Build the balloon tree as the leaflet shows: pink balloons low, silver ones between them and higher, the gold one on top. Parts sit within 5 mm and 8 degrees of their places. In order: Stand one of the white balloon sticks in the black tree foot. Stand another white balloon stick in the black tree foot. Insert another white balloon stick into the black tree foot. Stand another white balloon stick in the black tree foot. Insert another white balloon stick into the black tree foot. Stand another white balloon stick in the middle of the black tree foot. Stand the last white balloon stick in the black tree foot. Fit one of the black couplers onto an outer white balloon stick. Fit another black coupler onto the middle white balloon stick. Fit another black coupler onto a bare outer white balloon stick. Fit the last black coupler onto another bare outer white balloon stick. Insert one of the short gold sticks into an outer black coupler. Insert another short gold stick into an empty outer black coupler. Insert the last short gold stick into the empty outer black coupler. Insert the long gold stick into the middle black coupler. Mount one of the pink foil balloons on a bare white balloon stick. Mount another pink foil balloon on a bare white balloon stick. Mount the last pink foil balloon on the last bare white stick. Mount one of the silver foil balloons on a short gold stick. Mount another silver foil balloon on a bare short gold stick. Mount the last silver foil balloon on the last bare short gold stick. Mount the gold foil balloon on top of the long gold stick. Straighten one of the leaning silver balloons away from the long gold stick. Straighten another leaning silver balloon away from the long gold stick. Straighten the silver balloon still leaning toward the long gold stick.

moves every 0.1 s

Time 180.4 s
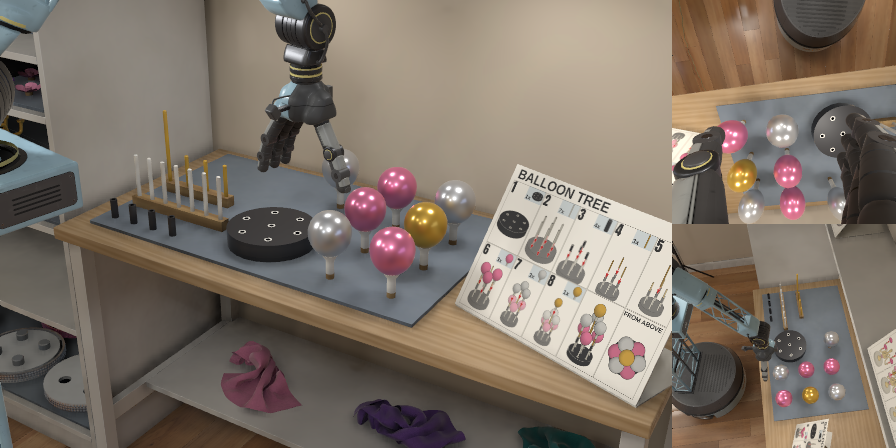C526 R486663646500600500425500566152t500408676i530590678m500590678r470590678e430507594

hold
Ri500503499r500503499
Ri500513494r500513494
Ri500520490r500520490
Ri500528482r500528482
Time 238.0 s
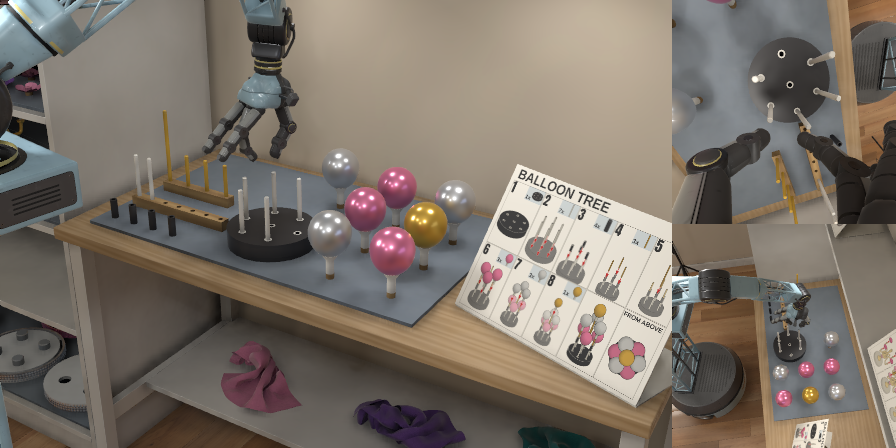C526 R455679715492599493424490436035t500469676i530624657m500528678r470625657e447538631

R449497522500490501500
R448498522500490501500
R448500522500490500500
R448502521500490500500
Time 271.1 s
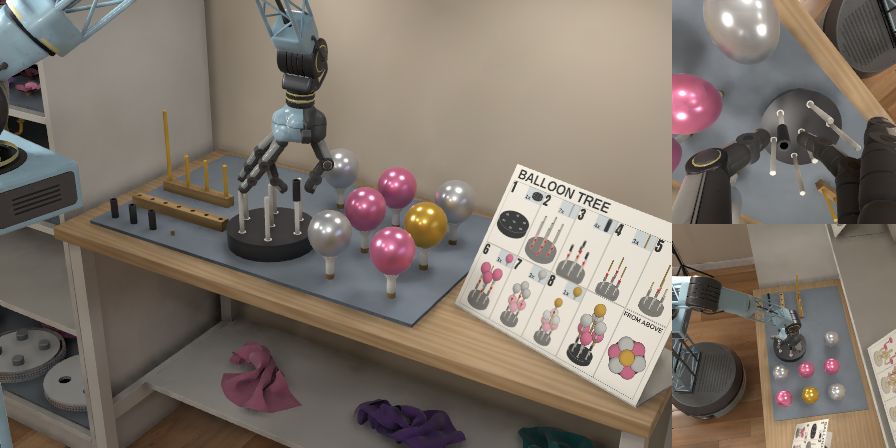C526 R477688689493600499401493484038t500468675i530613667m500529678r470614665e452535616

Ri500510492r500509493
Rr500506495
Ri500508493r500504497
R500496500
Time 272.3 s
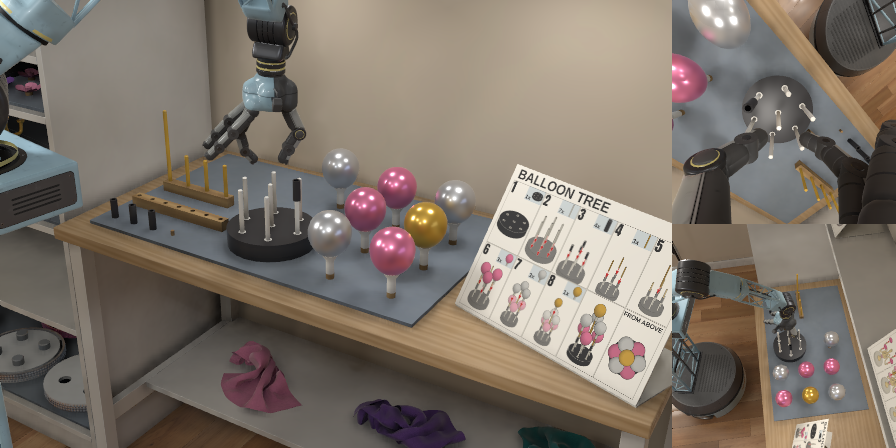C526 R462673693494600499402493481041t500466676i530623659m500531678r470624657e441523617

R448511516500497501500
R449514516500497501500
R450517515
R450519515500498500500
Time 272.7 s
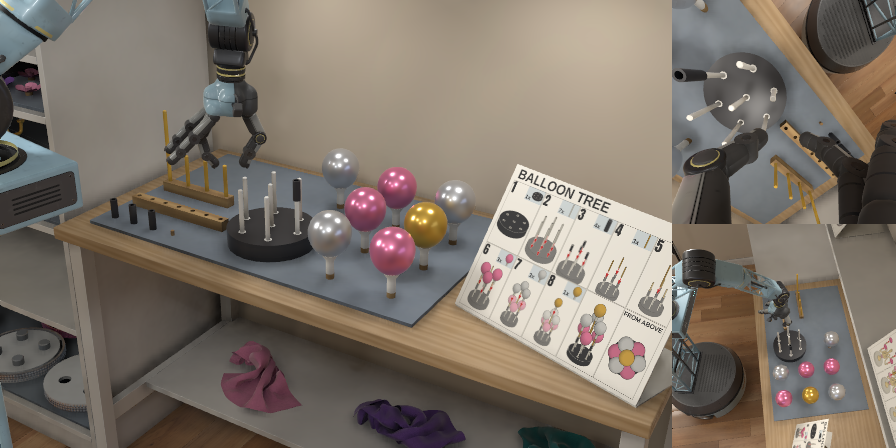C526 R438679700493600498403493477041t500466676i530623659m500531678r470624657e435522627

R451520515500497500500
R451521515500497501500
R452523515500497501500
R453525514
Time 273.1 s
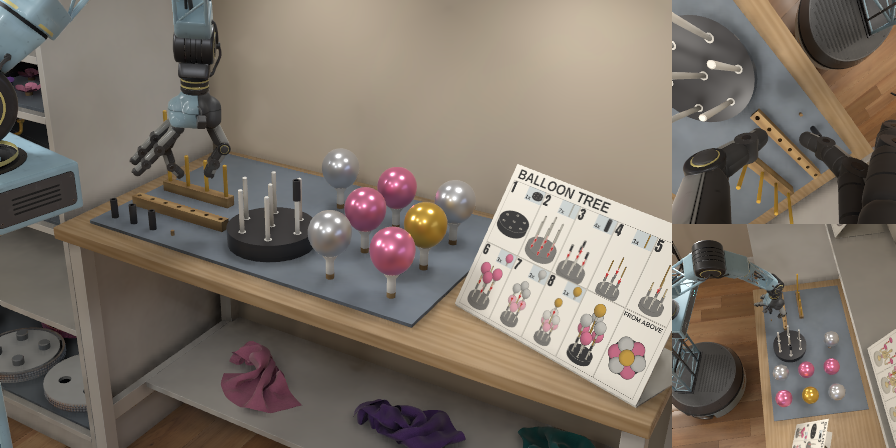C526 R418688706493600498404492473041t500466676i530623659m500531678r470624657e429525640

R453526514500497500500
R456526514500497500500
R461526512
R469524509500498500500
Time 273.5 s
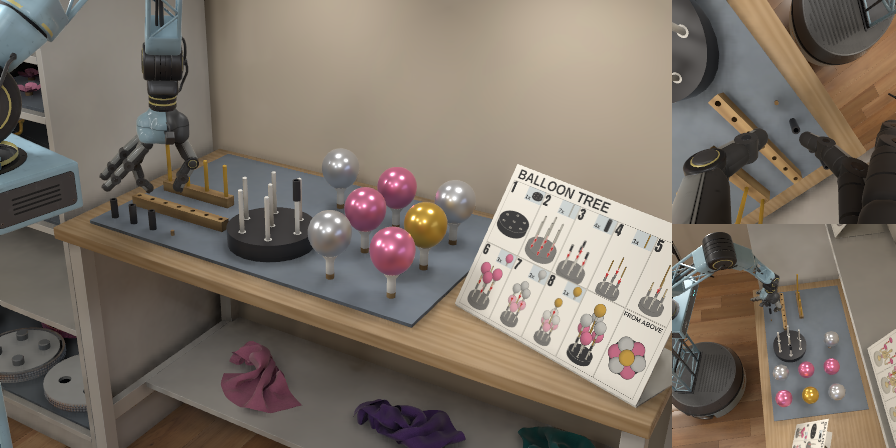C526 R400699711493600497405492470041t500466676i530623659m500531678r470624657e420531655

R477522506
R487518504501498501500
R495514502
R499508500
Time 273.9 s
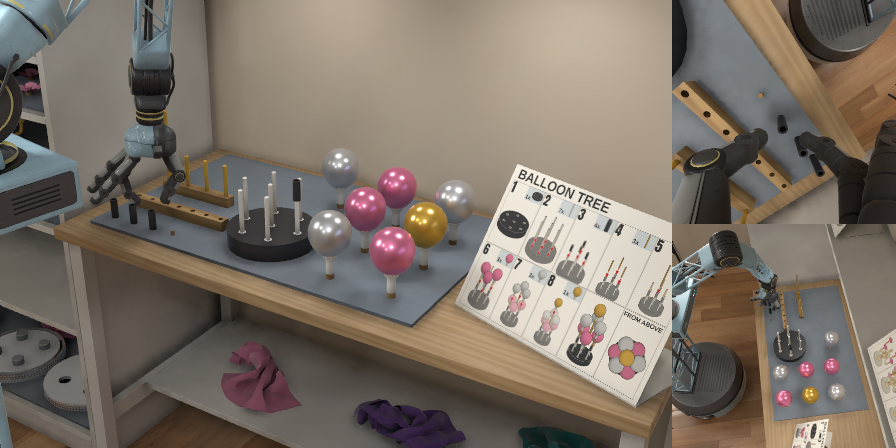C526 R393707713492600497406492468041t500466676i530623659m500531678r470624657e417537663

R499503499500500500500
hold
hold
R501500500
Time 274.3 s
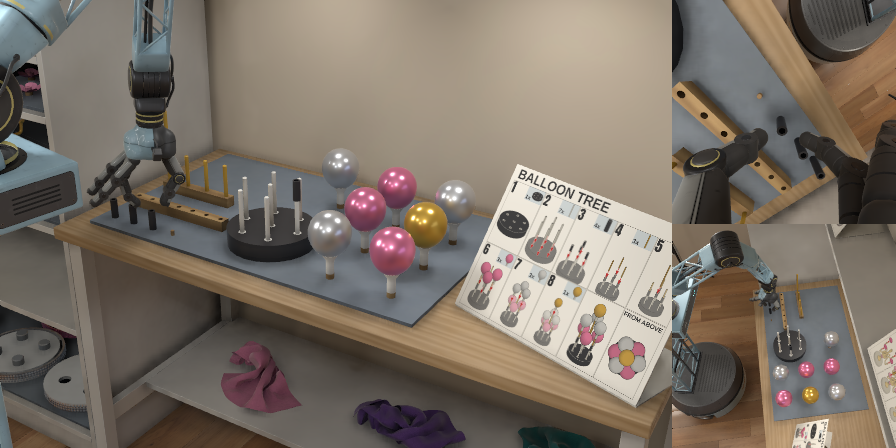C526 R393708713492600497406492468041t500466676i530623659m500531678r470624657e417537663

hold
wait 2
R500507500t500504500m500498501
R501514500t500505500m500496501
R501519500t500505500
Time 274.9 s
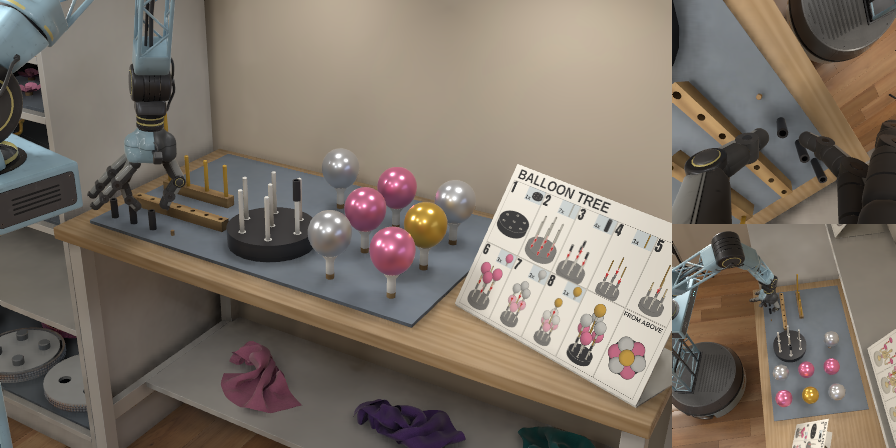C526 R393711713492600497406492468038t500468676i530623659m500530678r470624657e417539665

R501518500t500505500m500495500
R499514500t500505500m500494500
R500508501t500505500m500494500
R500503500t500505500m500494500
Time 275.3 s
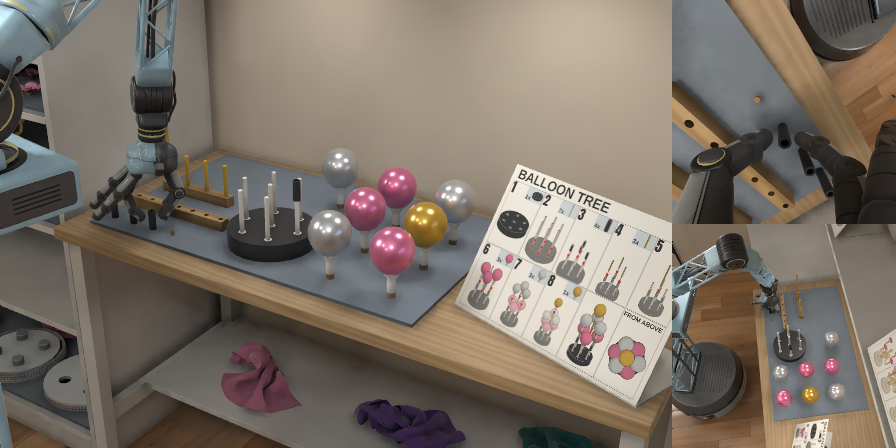C526 R393717713492600497406492468026t500474676i530623659m500524678r470624657e417544668

Rt500505500m500494500
Rt500505500m500494500
R500500500t500505500m500494500
Rt500505500m500494500
